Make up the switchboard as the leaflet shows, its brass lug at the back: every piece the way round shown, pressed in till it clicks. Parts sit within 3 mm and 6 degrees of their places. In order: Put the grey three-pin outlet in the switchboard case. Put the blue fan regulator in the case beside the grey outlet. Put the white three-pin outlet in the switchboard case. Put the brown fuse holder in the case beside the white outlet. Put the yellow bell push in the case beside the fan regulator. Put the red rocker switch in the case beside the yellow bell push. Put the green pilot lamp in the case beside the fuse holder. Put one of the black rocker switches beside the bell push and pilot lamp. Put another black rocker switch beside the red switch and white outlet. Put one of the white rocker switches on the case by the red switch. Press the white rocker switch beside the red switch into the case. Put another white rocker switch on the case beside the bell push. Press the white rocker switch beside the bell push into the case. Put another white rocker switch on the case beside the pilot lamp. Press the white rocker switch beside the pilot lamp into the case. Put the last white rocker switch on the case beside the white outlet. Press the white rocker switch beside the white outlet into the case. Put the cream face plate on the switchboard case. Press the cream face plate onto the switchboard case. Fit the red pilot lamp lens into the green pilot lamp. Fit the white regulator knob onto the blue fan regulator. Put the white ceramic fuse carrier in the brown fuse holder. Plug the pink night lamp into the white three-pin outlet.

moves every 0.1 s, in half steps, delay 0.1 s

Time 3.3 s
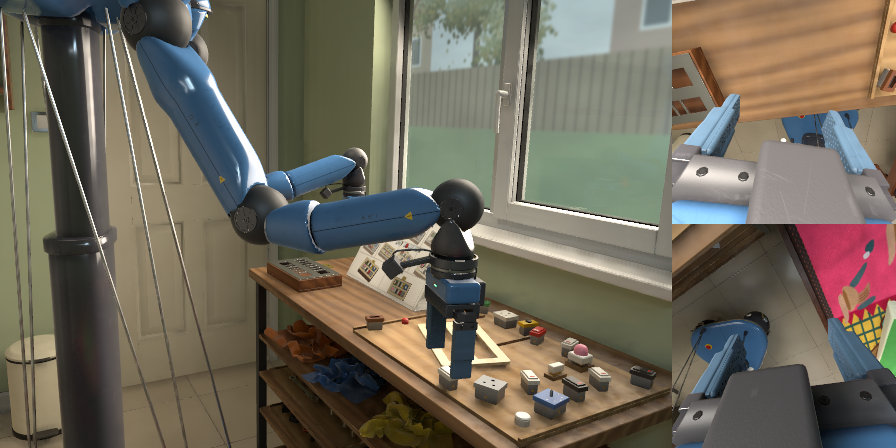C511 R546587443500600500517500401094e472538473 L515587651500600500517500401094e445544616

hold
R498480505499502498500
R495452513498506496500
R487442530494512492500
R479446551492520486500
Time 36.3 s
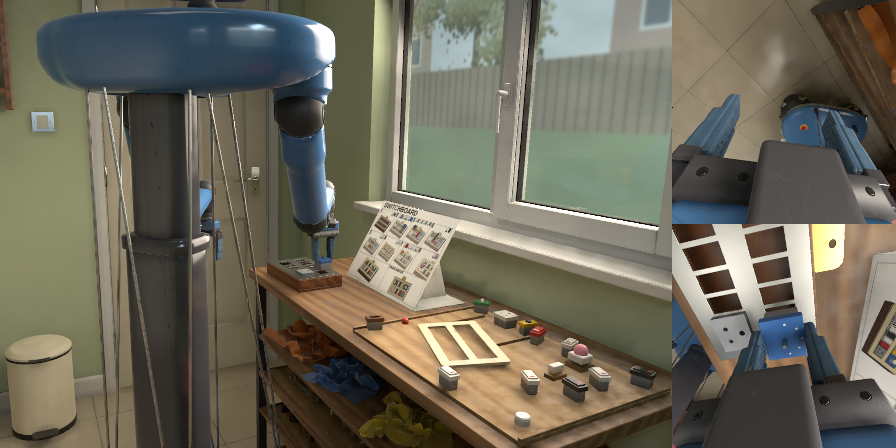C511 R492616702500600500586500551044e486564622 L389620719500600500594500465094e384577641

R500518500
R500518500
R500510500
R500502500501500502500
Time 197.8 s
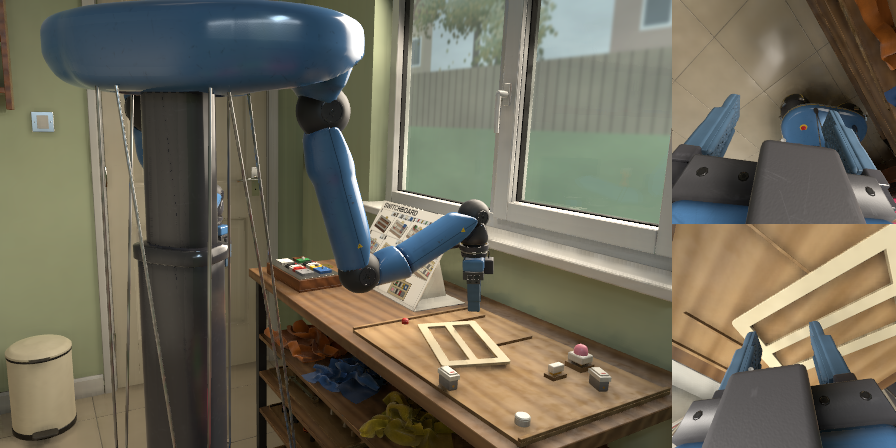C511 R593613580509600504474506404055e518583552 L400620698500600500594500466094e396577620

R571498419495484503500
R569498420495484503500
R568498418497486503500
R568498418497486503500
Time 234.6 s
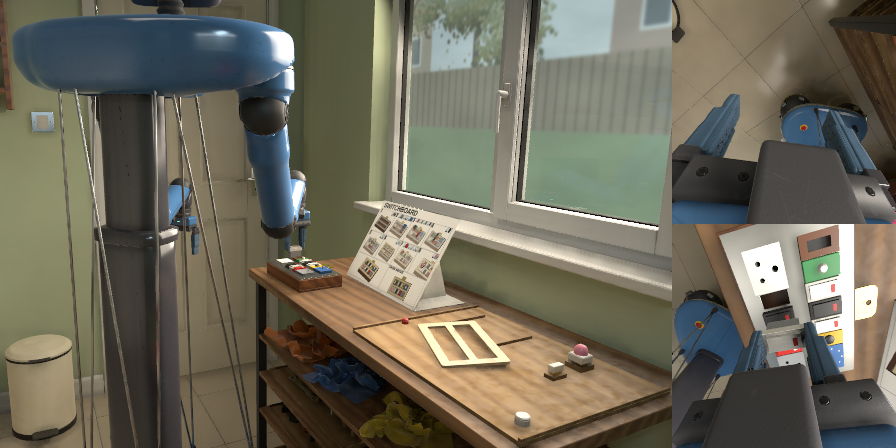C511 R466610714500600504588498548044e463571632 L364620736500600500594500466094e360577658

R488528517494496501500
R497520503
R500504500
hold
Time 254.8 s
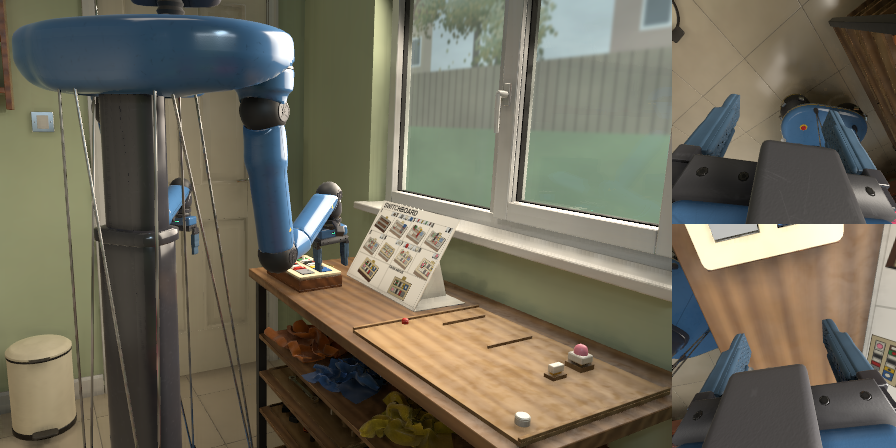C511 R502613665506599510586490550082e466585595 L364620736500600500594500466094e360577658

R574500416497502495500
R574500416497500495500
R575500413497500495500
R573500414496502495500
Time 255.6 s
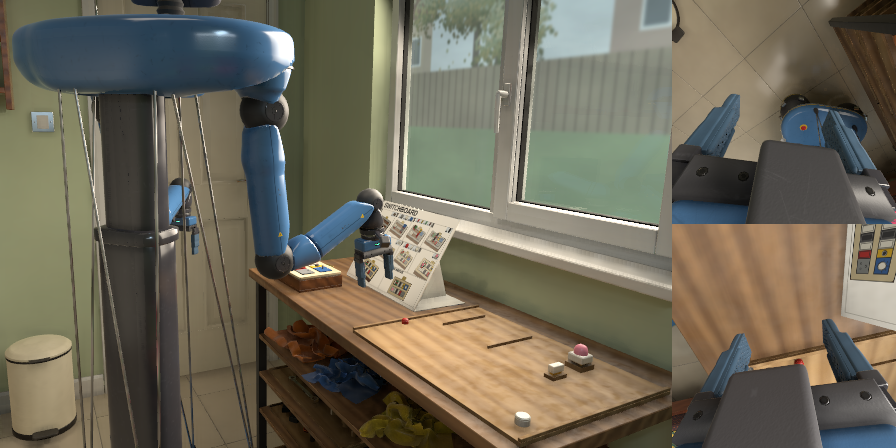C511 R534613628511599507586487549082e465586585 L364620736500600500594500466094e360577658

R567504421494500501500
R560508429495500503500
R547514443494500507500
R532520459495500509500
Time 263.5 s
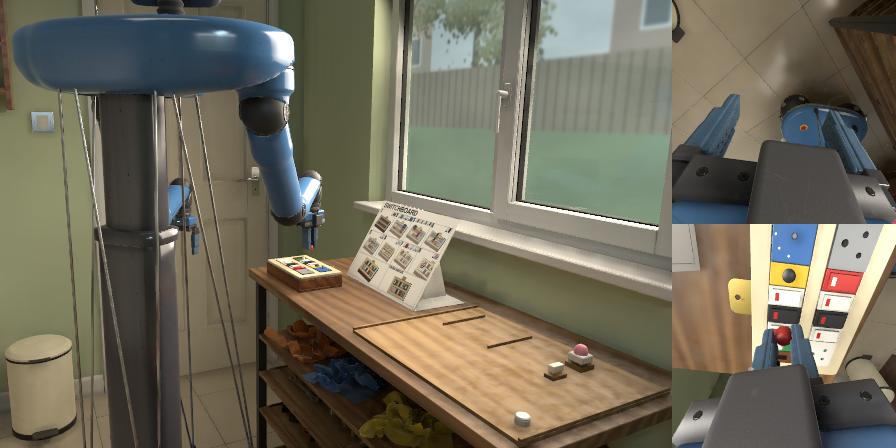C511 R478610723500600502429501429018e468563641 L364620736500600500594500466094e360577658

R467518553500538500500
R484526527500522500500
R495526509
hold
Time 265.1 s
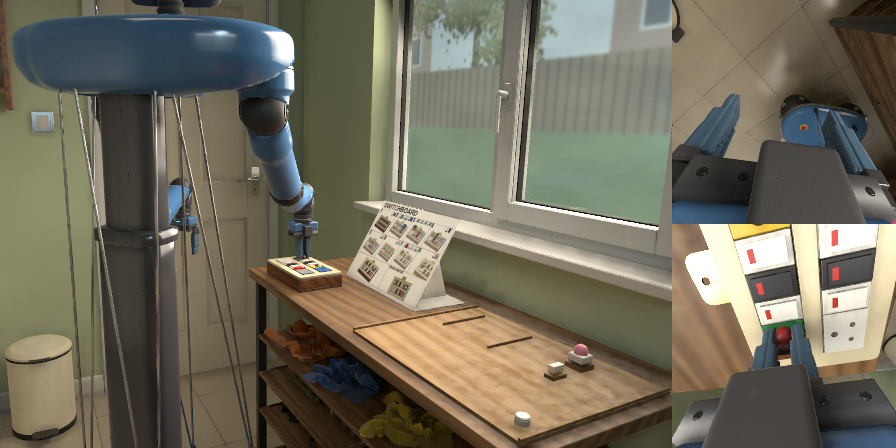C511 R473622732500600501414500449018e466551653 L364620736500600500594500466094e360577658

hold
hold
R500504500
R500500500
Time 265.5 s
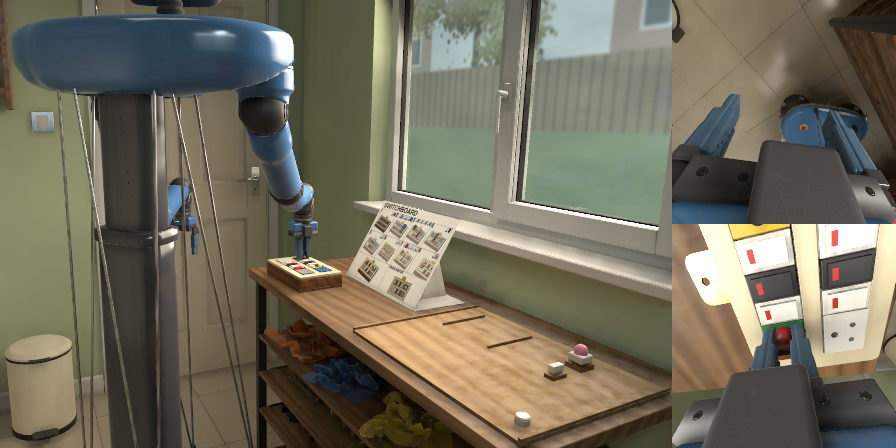C511 R473622732500600501414500449018e466550654 L364620736500600500594500466094e360577658

R500498500
R500496500
hold
hold
R501496502500500500521
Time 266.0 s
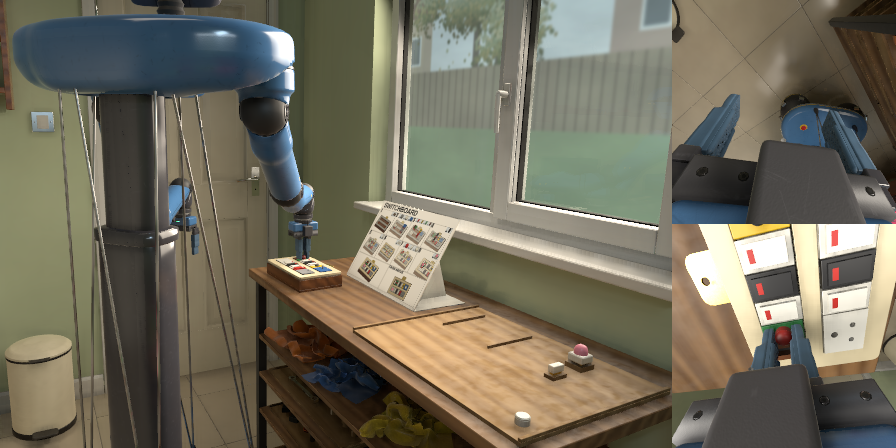C511 R473622732500600501414500449018e466551653 L364620736500600500594500466094e360577658

hold
hold
hold
hold
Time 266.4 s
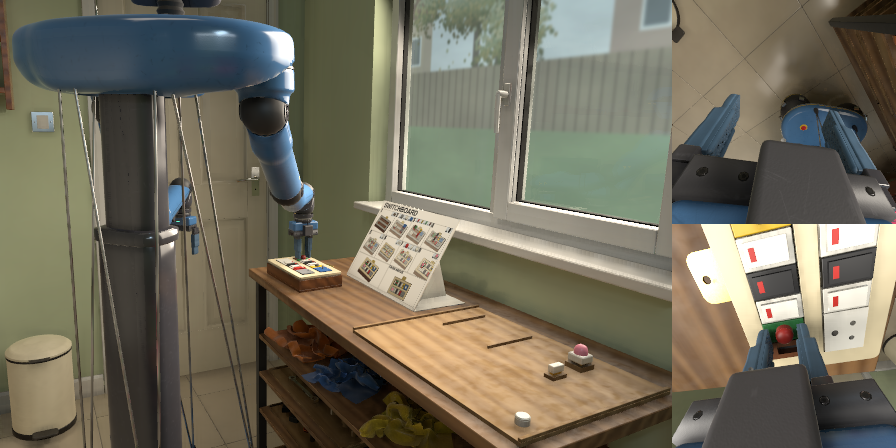C511 R473622733500600501414500449036e466550654 L364620736500600500594500466094e360577658

hold
R499492498
R499476498
R499464498
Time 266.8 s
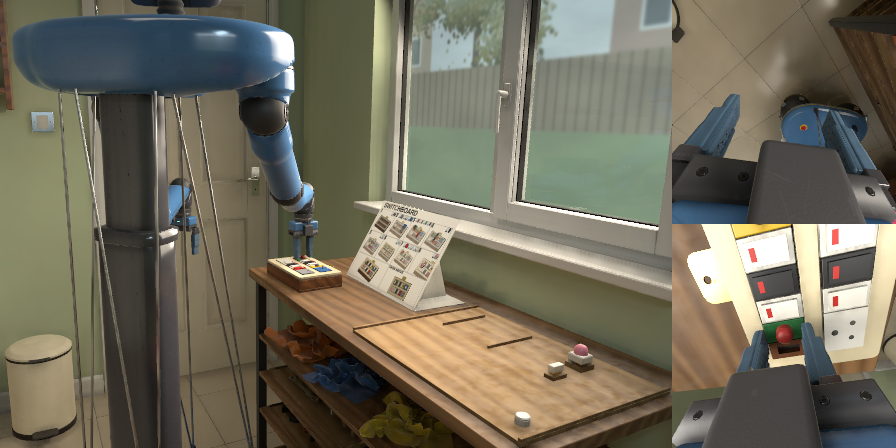C511 R473621733500600501414500449039e466551653 L364620736500600500594500466094e360577658

R499458498
R500464500
hold
R500496500
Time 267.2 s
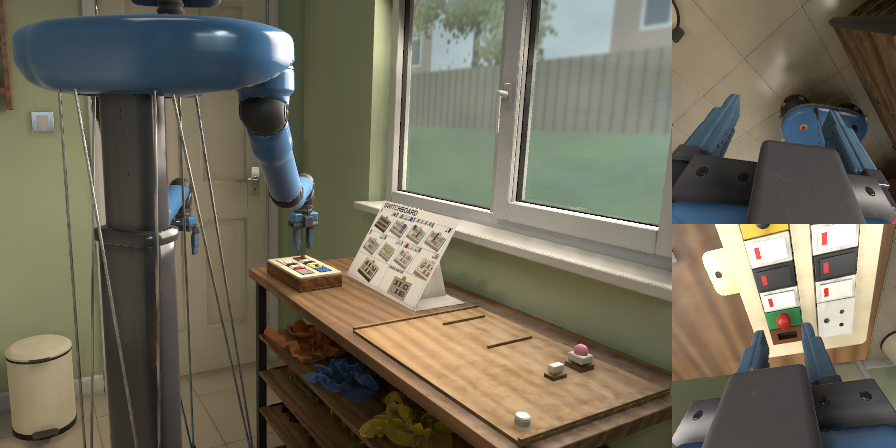C511 R473613732500600501414500449039e466552652 L364620736500600500594500466094e360577658

hold
hold
B498498500
B492491500
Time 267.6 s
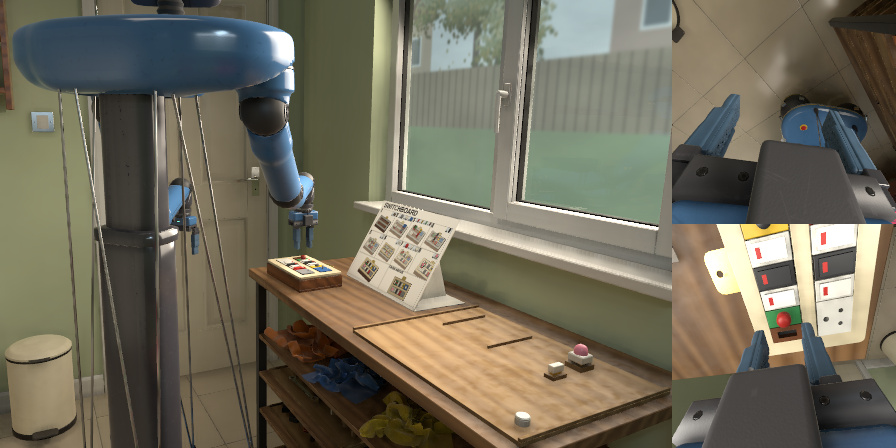C511 R473613732500600501414500449039e466552652 L364620736500600500594500466094e360577658

B484481500
B476472500
B471466499
B469463499
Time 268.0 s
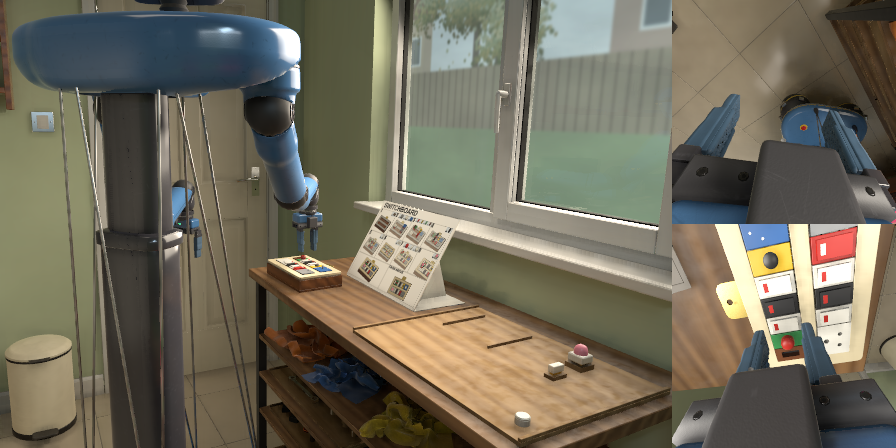C511 R479613722500600500414500449039e471552644 L370621726500600499594500466094e365577649

B469464500
B473469500
B479476500
B487485500
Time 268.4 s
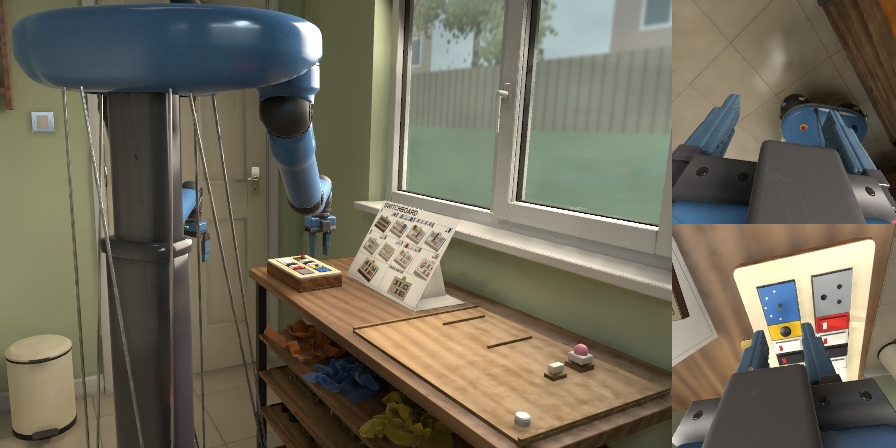C511 R490612704500600501414500449039e481552626 L381620708500600500594500466094e375577631

hold
hold
hold
hold
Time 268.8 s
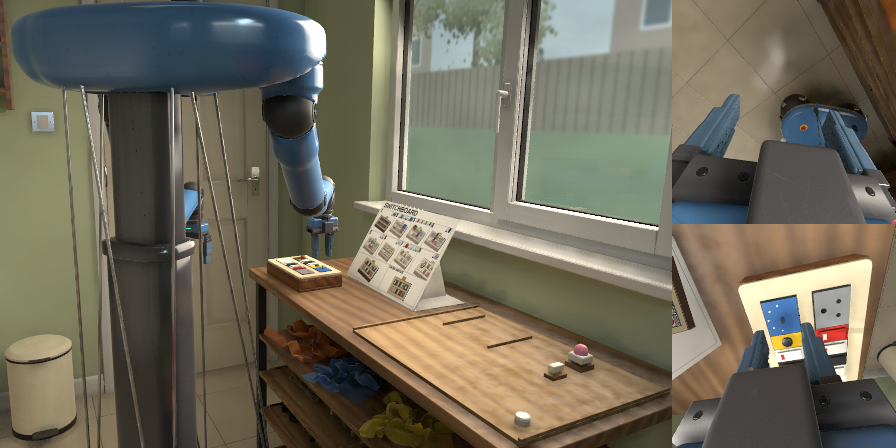C511 R491613702500600501414500449039e484552622 L382620705500600500594500466094e378577627

hold
hold
hold
hold
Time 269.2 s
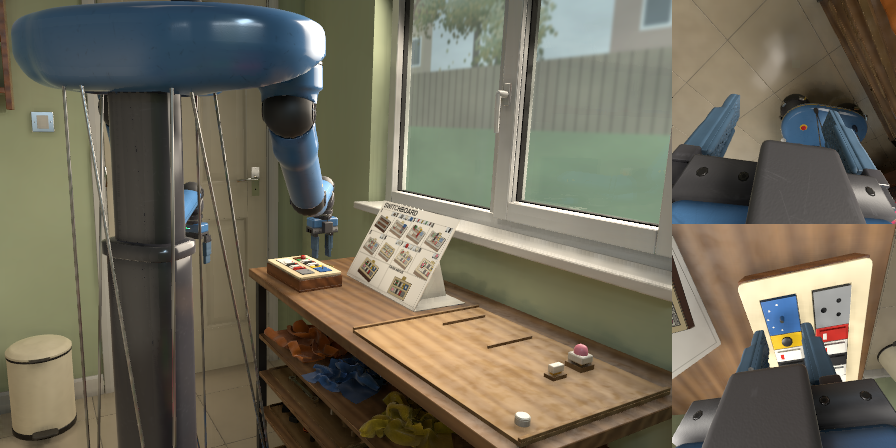C511 R491613701500600501414500449039e484552622 L382620705500600500594500466094e378577627

hold
R513500472
R530498436502500499500
R540500414504500500500
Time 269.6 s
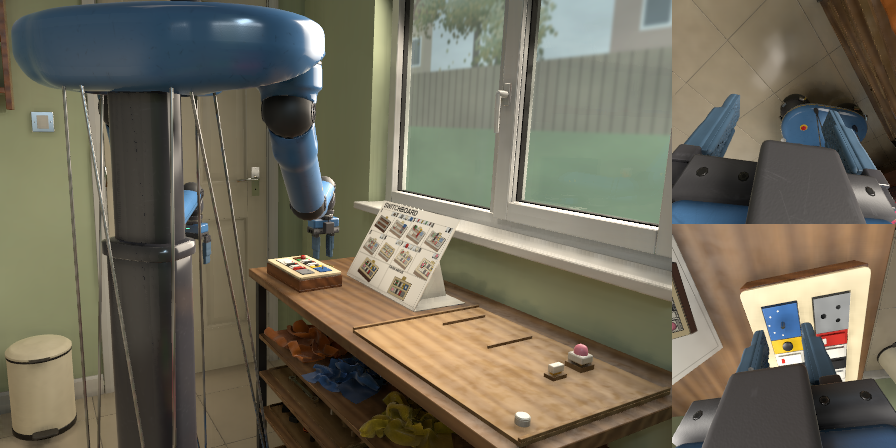C511 R493613698500600501414501449039e484555619 L382621706500600500594500466094e378577627

R546500404504500500500
R547500401504500498500
R547500401504500498500
R546502404504502498500
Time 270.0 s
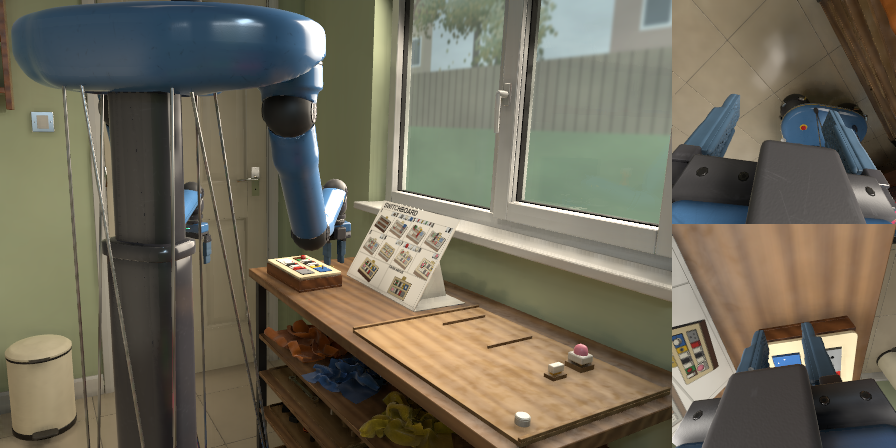C511 R503612677501600505414503449039e486571600 L382620705500600500594500466094e378577627

R548502403503502497500
R549500401503500497500
R547500401503500497500
R548500403503500497500
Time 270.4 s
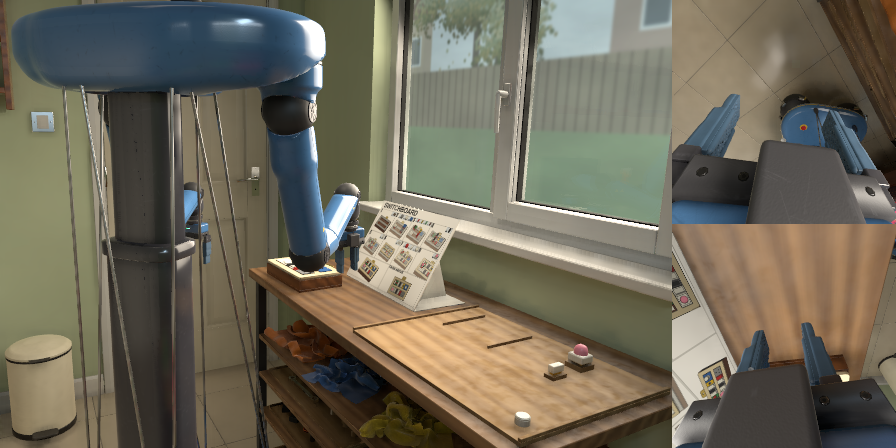C511 R513612656503600509414507450039e487580582 L382620706500600500594500466094e378577627

R550500402503500497500
R550500402502500495500
R548500403
R548500403498502496500
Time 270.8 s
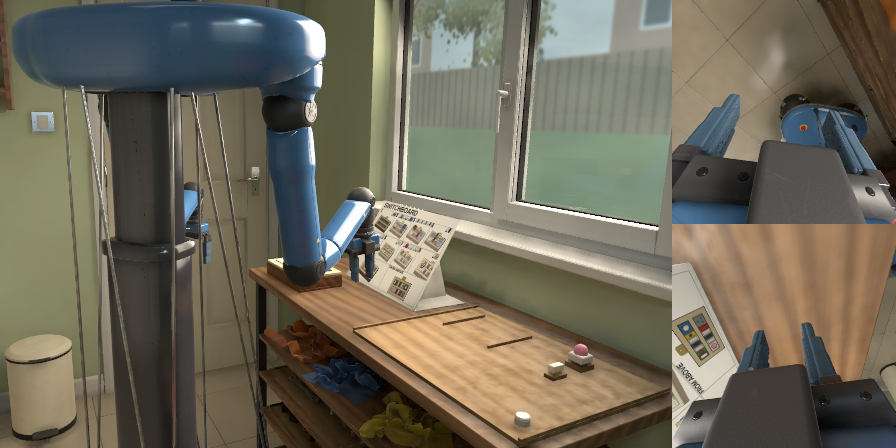C511 R524612635505599511414510450039e485585565 L382620705500600500594500466094e378577627

R550500402497502495500
R549500401497500495500
R549500401496500495500
R549500401496502495500
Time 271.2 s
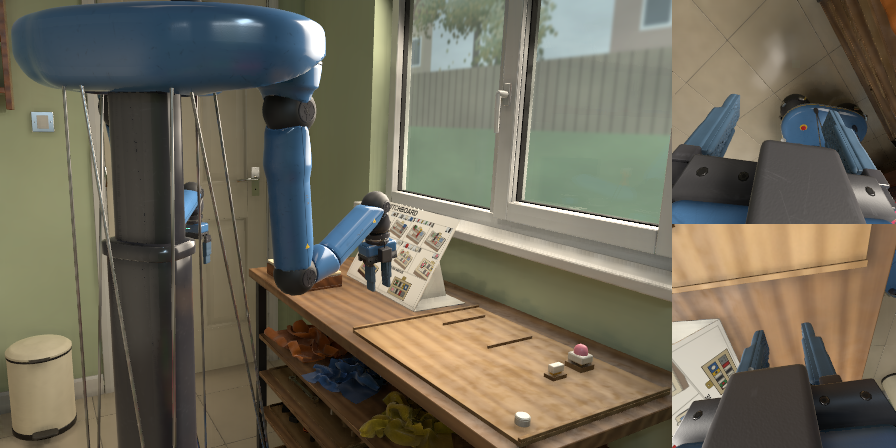C511 R535612613508599511414512450039e480586554 L382620705500600500594500466094e378577627

R549500401494502496500
R549500401494500496500
R548500399494500496500
R546500400494502496500
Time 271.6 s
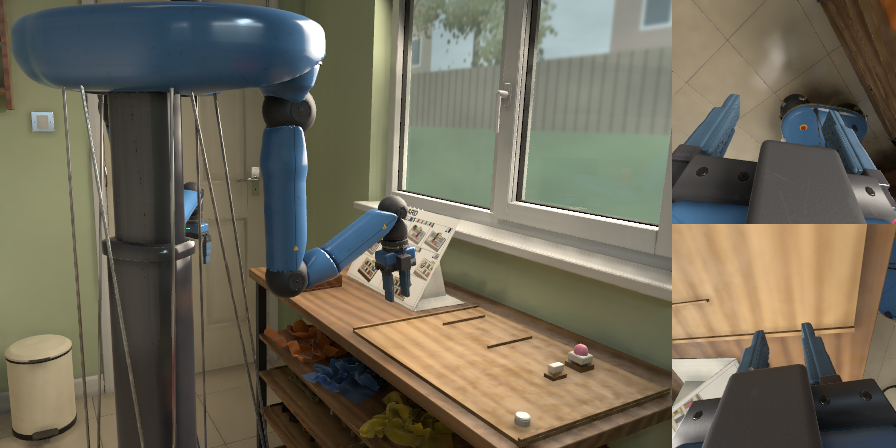C511 R545612591511599508414513450039e476586550 L382620705500600500594500466094e378577627

R546500400494502496500
R549500401494500496500
R549500401492500497500
R546500400492502497500
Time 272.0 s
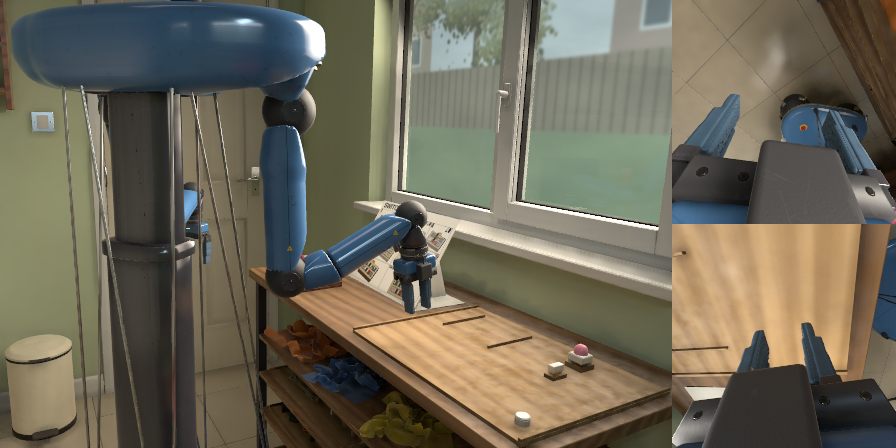C511 R555612570513599504414513450039e476586550 L382620705500600500594500466094e378577627

R545500398493502499500
R545498398494502501500
R544498399494500501500
R544500399494500501500
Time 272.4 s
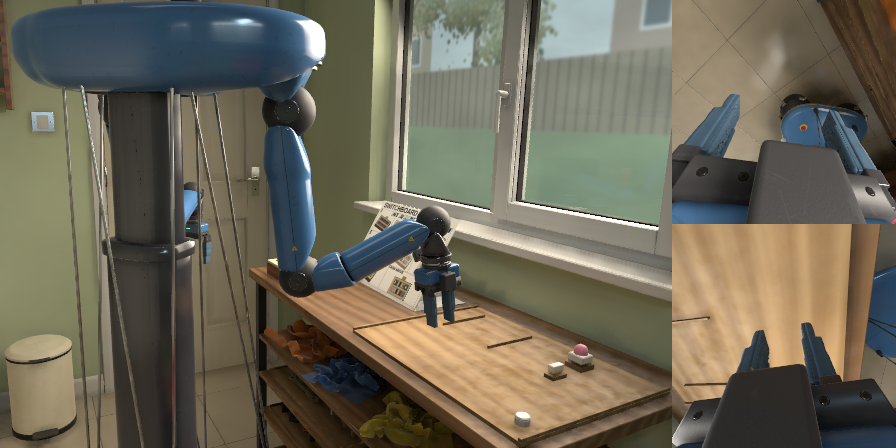C511 R565612548513599501414511450039e483586551 L382620705500600500594500466094e378577627

R545500398495502503500
R543498397
R541498398497500503500
R541498398495500504500
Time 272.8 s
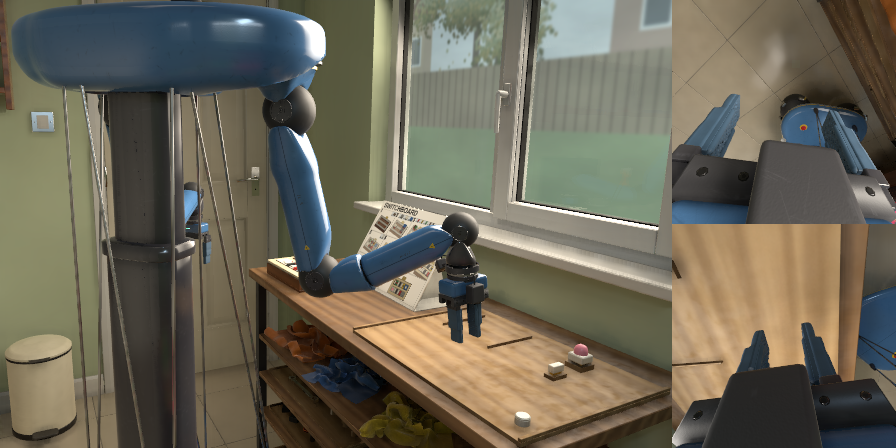C511 R575612526511599498414509451039e495584546 L382620705500600500594500466094e378577627

R541498398496500506500
R540500400498502505500
R538500401500502504500
R534502407500500504500
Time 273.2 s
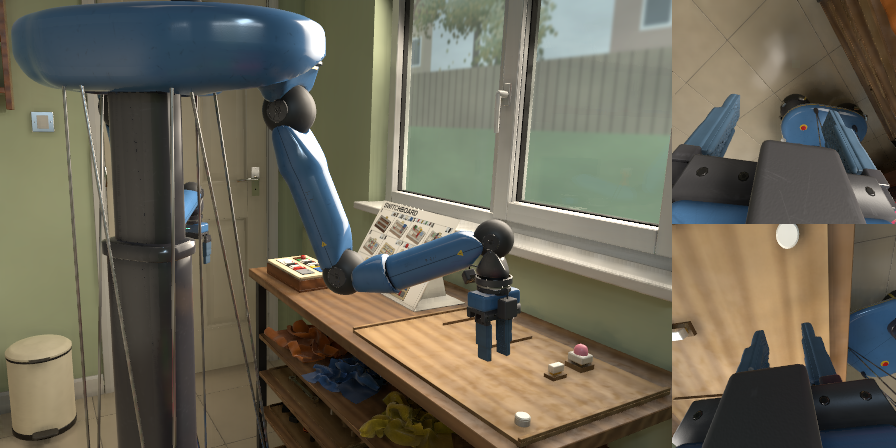C511 R583612504507600497413504451039e508580537 L382620705500600500594500466094e378577627

R531506413501500506500
R525514429503500507500
R517520450503500507500
R508514474
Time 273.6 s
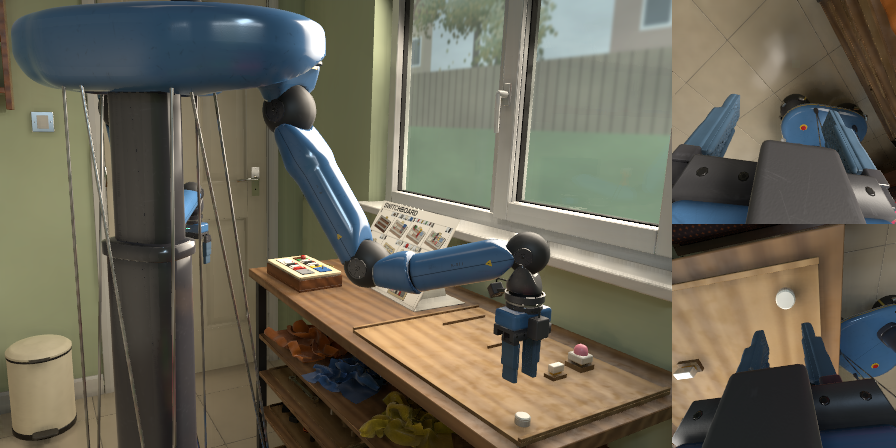C511 R590615487501600500413501451039e520572527 L382620705500600500594500466094e378577627

R503502492
hold
hold
R500522496
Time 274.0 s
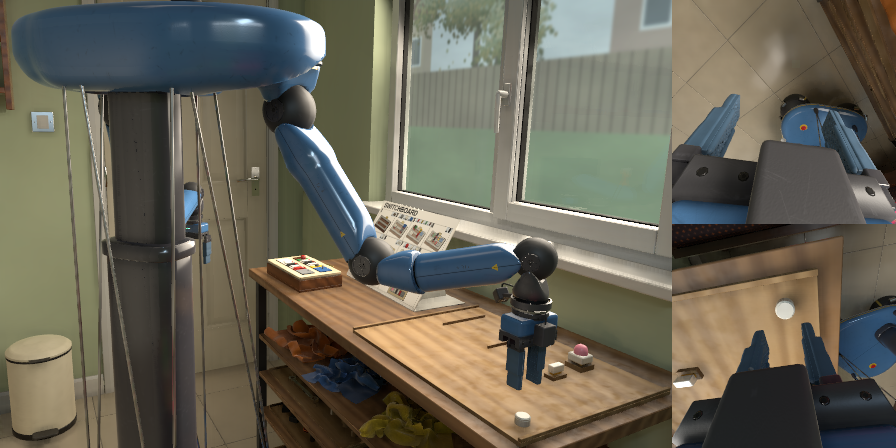C511 R590616485500600500413500451039e522570525 L382620705500600500594500466094e378577627

R500542491
R499548494502500499500
R501544497
R500538500500500500500
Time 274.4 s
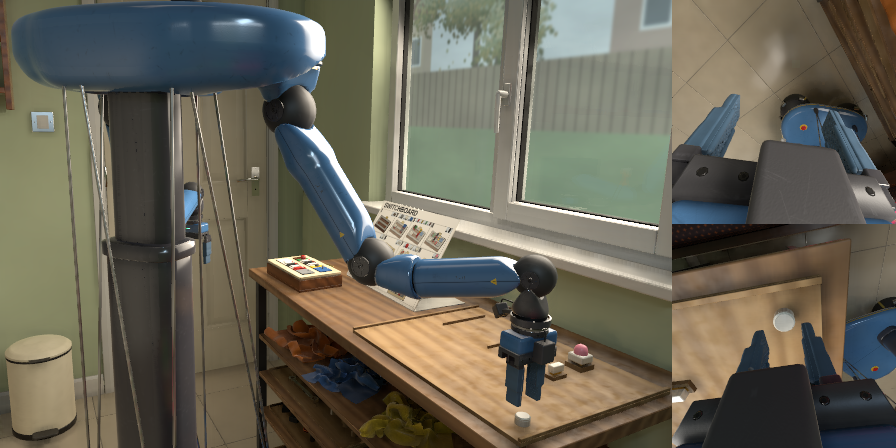C511 R590625484500600500413500451039e521570524 L382620705500600500594500466094e378577627

R500532500
R500530500
R500526500
R500516500
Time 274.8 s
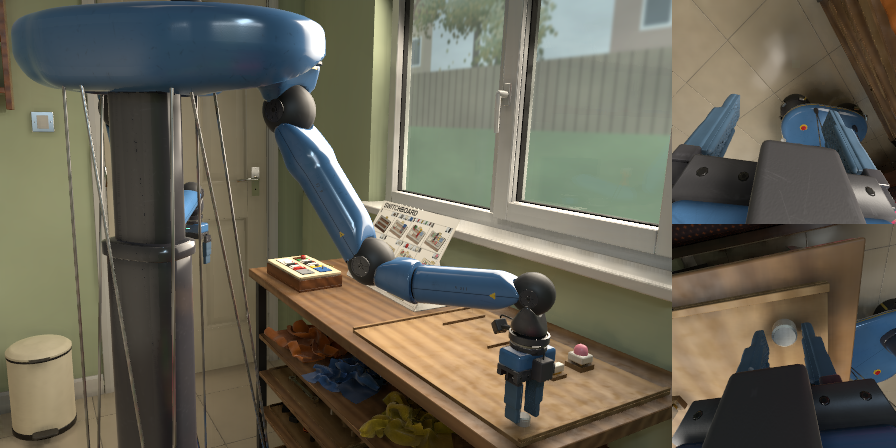C511 R590632484500600500413500451039e521570524 L382620705500600500594500466094e378577627

hold
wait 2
R500500500500500500461
R500500500
hold
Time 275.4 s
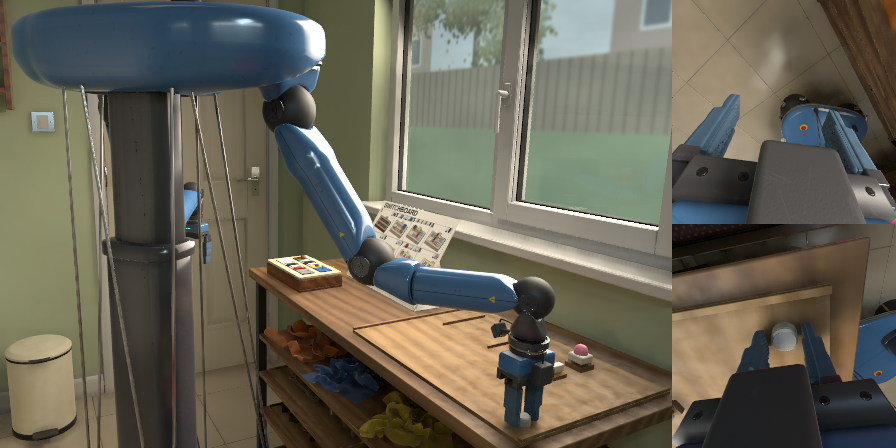C511 R590633484500600500413500451039e521570524 L382620705500600500594500466094e378577627

hold
hold
hold
R500486500499500498500
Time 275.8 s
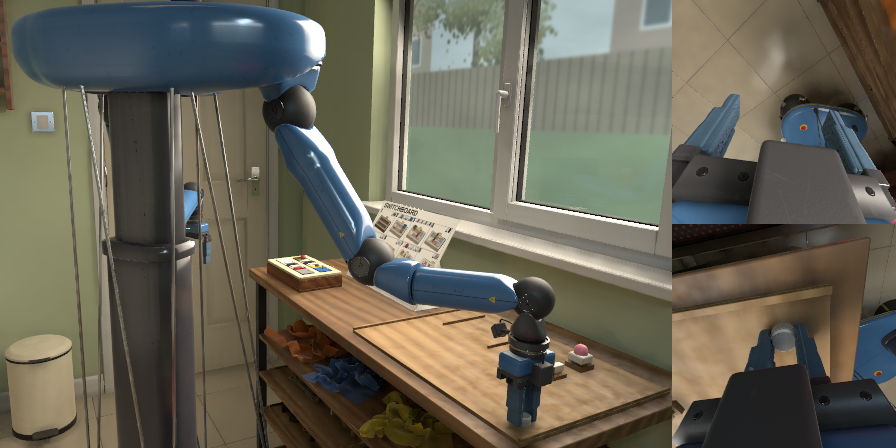C511 R590633484500600500413500451026e521570524 L382620705500600500594500466094e378577627

R500462500497500495500
R499440507497500493500
R494424516497500495500
R489424534498500496500
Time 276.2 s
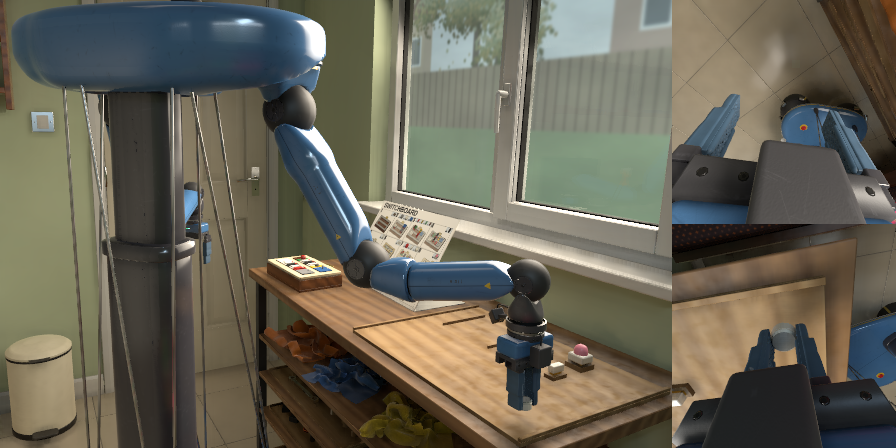C511 R590624485504600498413503451026e519572526 L382620705500600500594500466094e378577627

R483434554498500496500
R474452573497500495500
R468472589497500495500
R466486599499500494500
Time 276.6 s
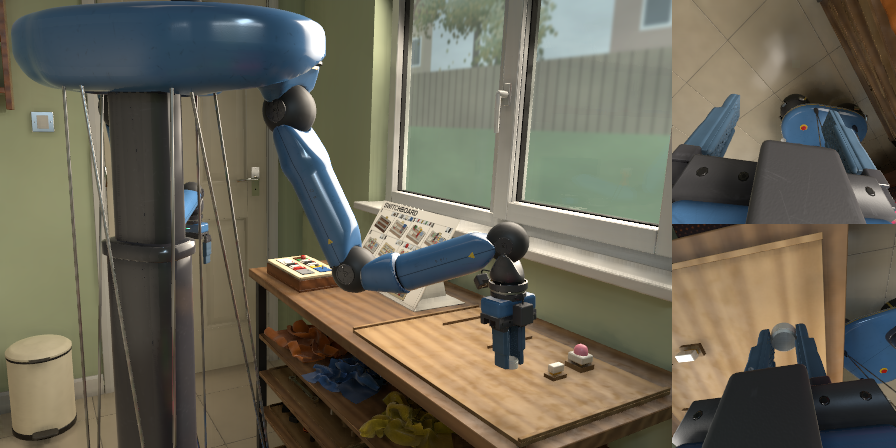C511 R586611498509600496413506451026e513577532 L382620705500600500594500466094e378577627

R463496603501500493500
R462500603502498495500
R462502603503498497500
R462502603503500497500
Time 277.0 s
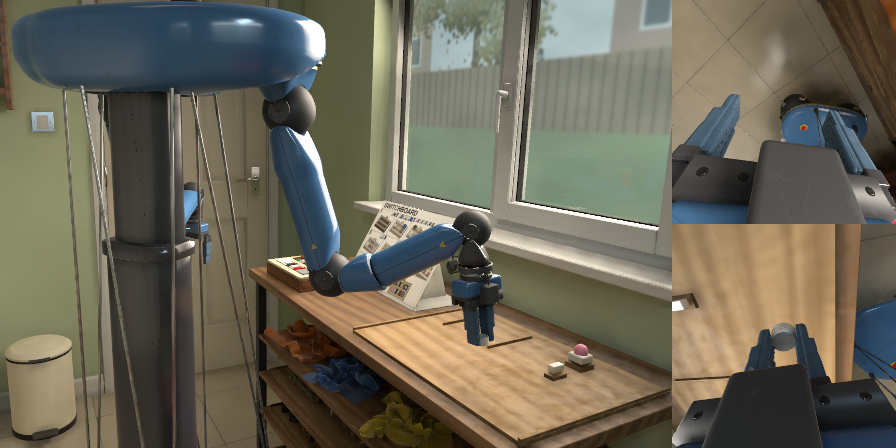C511 R577609520514599496414510450026e501583543 L382620705500600500594500466094e378577627

R462502603505500496500
R462500603505498497500
R459500602506498499500
R457502603506500499500
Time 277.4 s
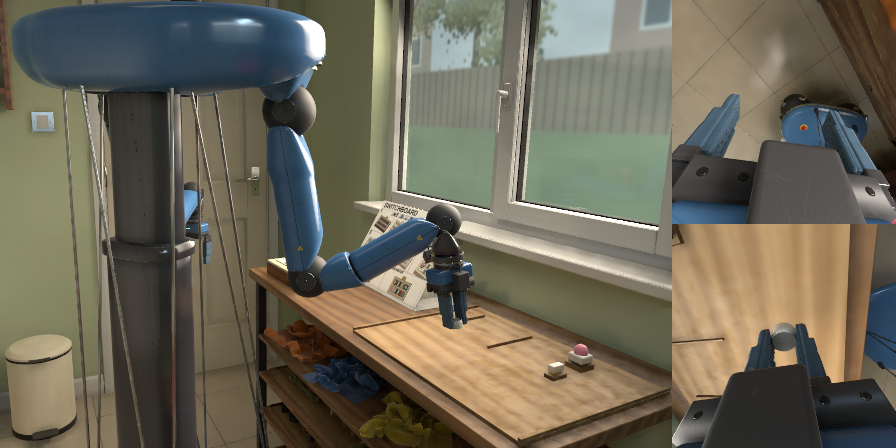C511 R569609543516599498414513450026e489586549 L382620705500600500594500466094e378577627

R459502602506500499500
R459502602507498501500
R457502603508498503500
R455500604508500503500
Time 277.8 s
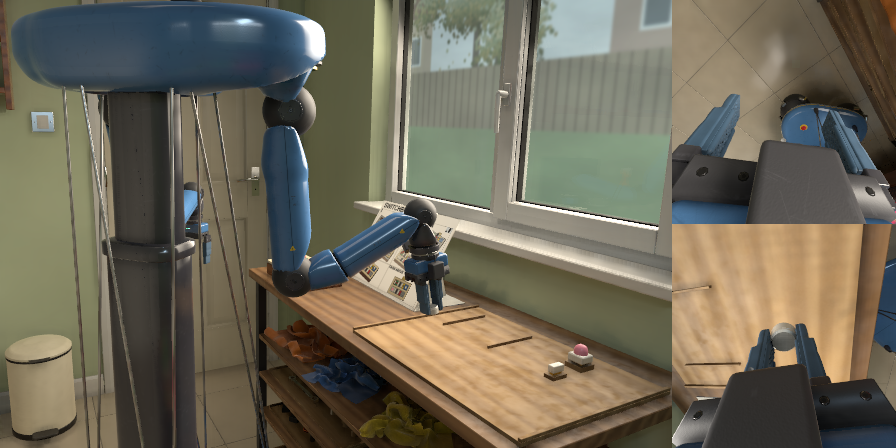C511 R560610566517599502415515450026e480586551 L382620705500600500594500466094e378577627

R455500604508500503500
R456502601508498503500
R455502602508498503500
R455500602508498503500
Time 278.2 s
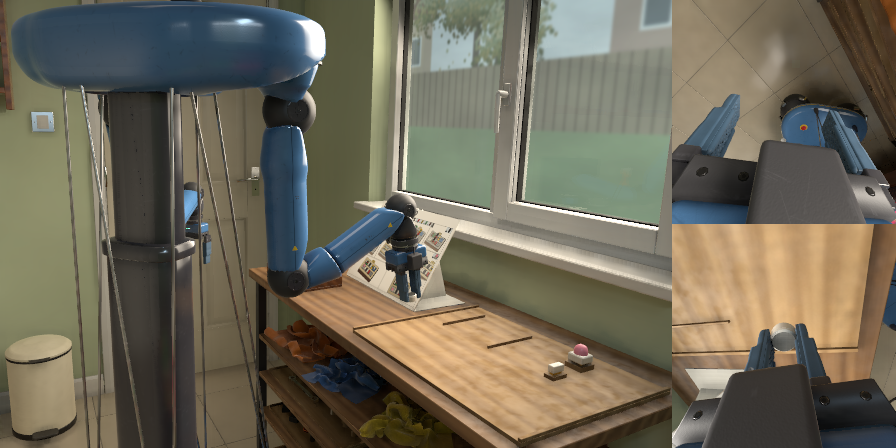C511 R550610588515599507415516450026e477586551 L382620705500600500594500466094e378577627

R455500602506500504500
R453502603507500506500
R453500603507498506500
R453500603504498505500
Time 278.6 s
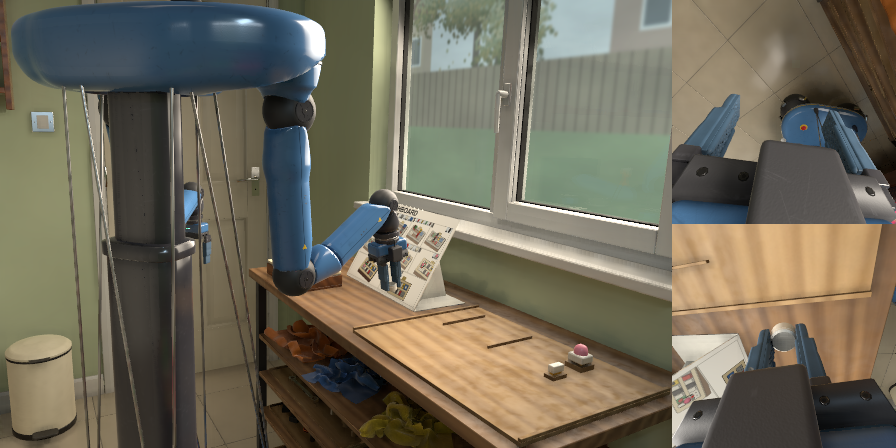C511 R539610611512599511415516451026e480586553 L382620705500600500594500466094e378577627

R453500603503498505500
R452500601503500507500
R451500599503500505500
R451500599501498506500
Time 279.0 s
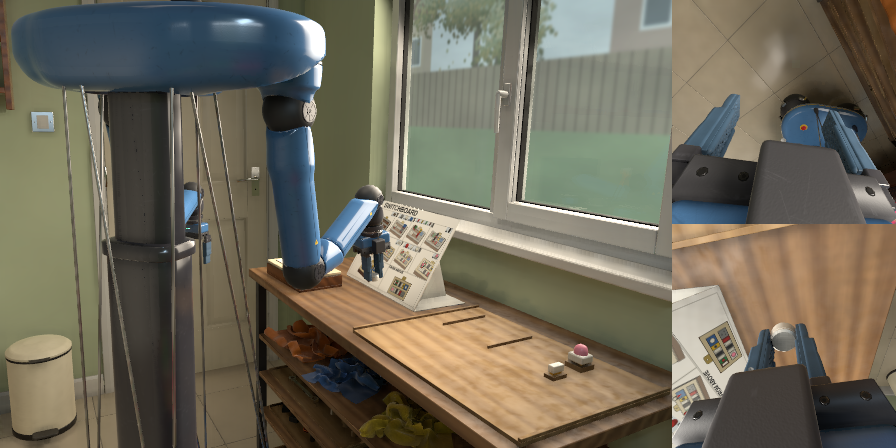C511 R529610633509599513414514451026e485585562 L382620705500600500594500466094e378577627

R451500599499498507500
R449500600496500506500
R449500600495500504500
R448500599495500504500
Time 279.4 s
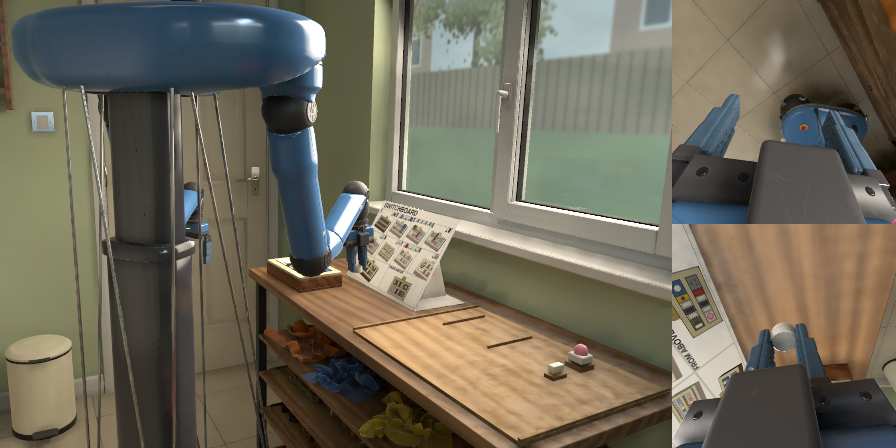C511 R518610654505599510414509450026e488582577 L382620705500600500594500466094e378577627

R449500596495500504500
R449498596495500504500
R448498597495498504500
R449498596495498503500
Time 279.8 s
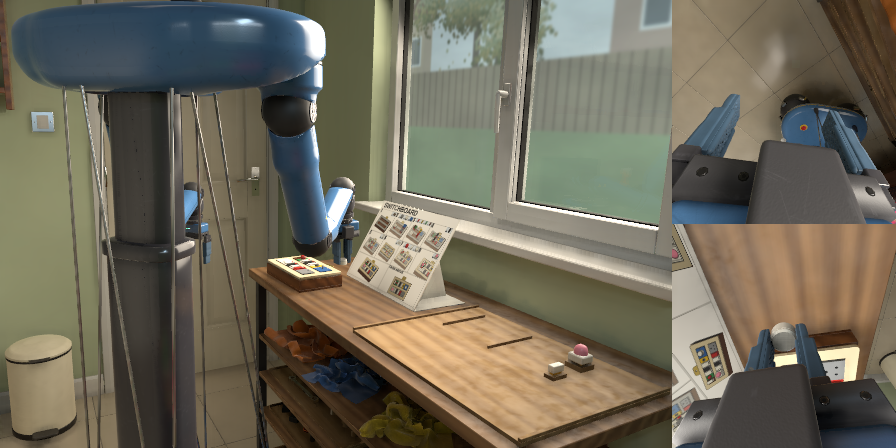C511 R507610675502600506414504449026e488574595 L382620705500600500594500466094e378577627

R450500593496500502500
R452504588496500502500
R457508579
R467514562498500501500
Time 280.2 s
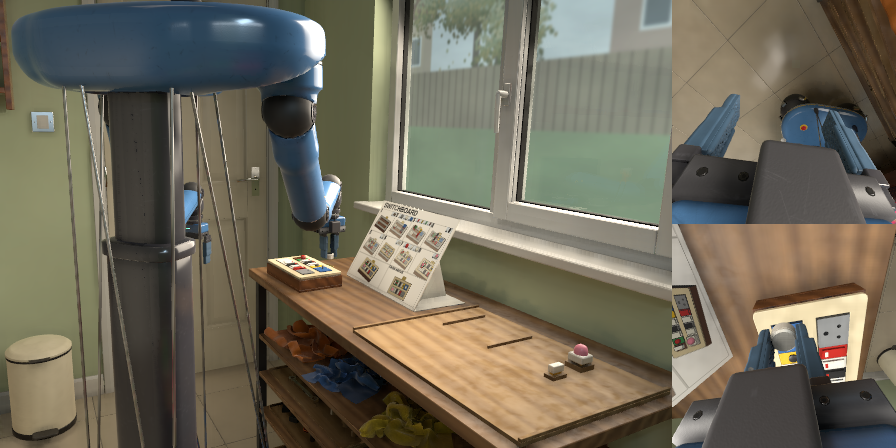C511 R496611695500600501414501449026e486561613 L382620706500600500594500466094e378577627

R480526533
R493524514
R499512503500500500500
hold
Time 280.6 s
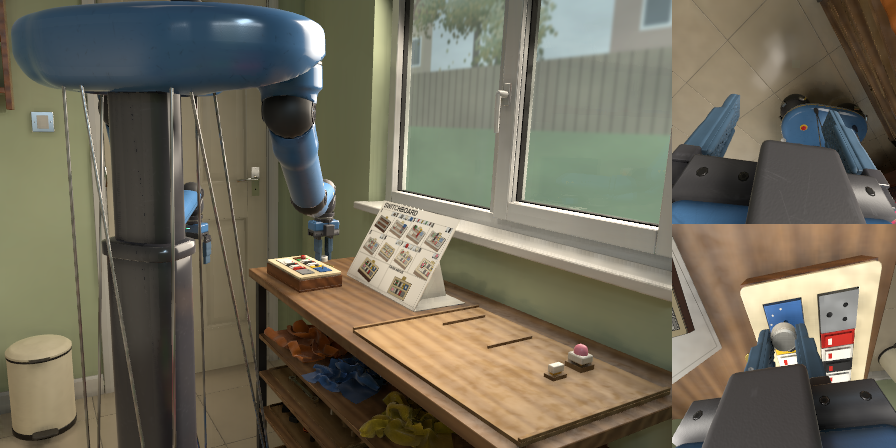C511 R492615702500600500414500449026e484551622 L382620706500600500594500466094e378577627

hold
hold
R497508499
R495514498
R497516499
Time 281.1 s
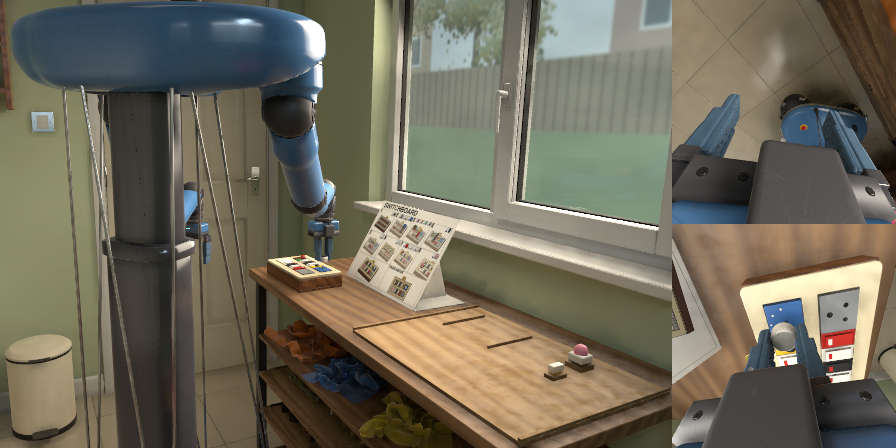C511 R492616702500600500414500449026e484551622 L382620705500600500594500466094e378577627

R499518498
R500518500
R500518500
R500518500
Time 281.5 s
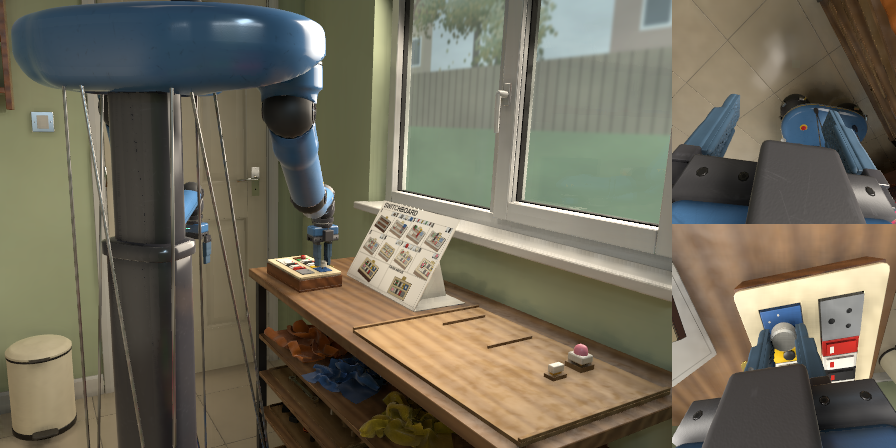C511 R492620702500600500414500449026e484550623 L382620705500600500594500466094e378577627

R500516500
R500512500
hold
hold
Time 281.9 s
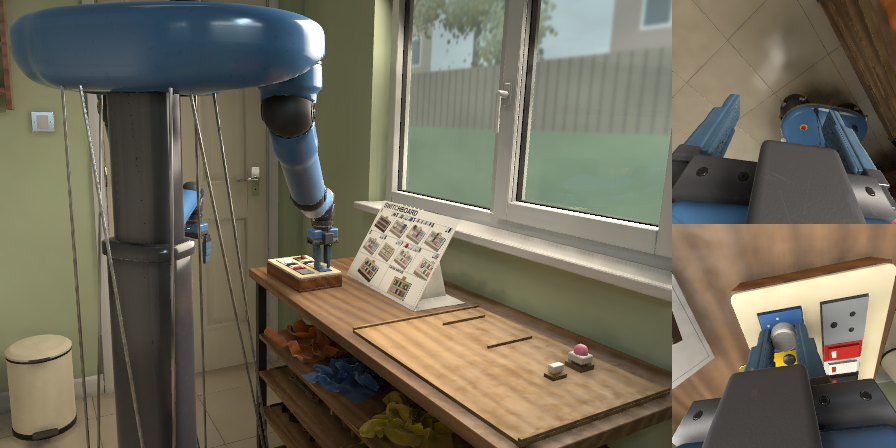C511 R492622702500600500414501449026e484549624 L382620705500600500594500466094e378577627

R500506500
R500502500
R500500500
R500498500
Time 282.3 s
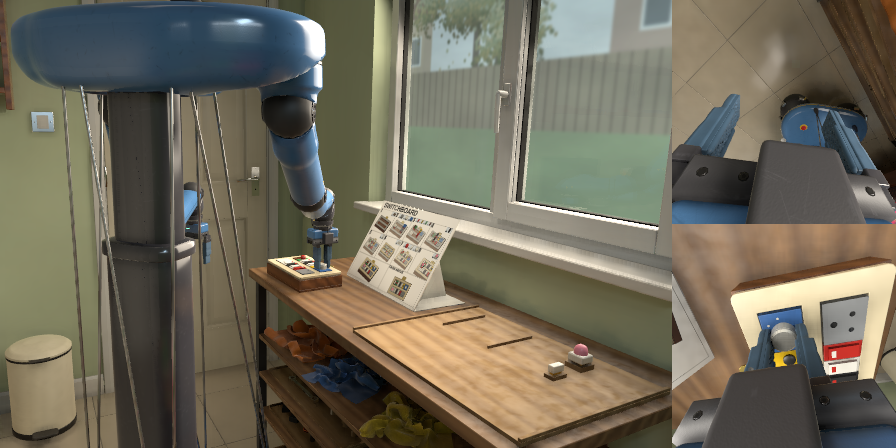C511 R492622702500600500414500449026e484550623 L382620705500600500594500466094e378577627

hold
hold
R500498500500500500517
hold
hold
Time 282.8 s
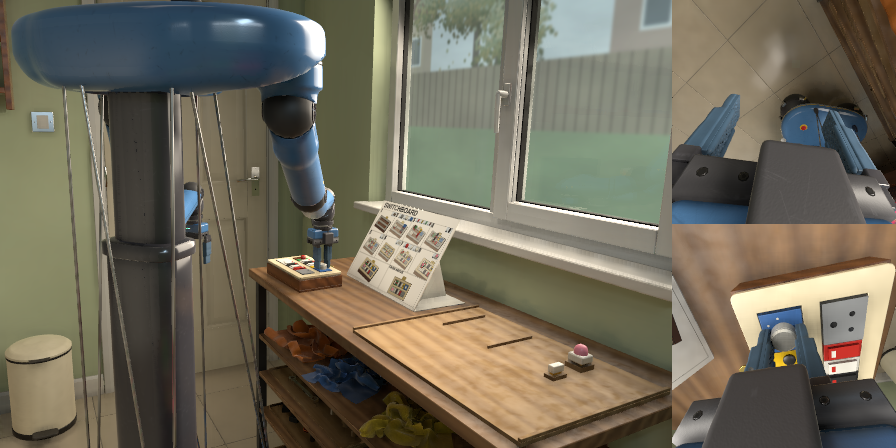C511 R492622702500600500414500449026e484550623 L382620706500600500594500466094e378577627

hold
hold
hold
R502486499
R505466496
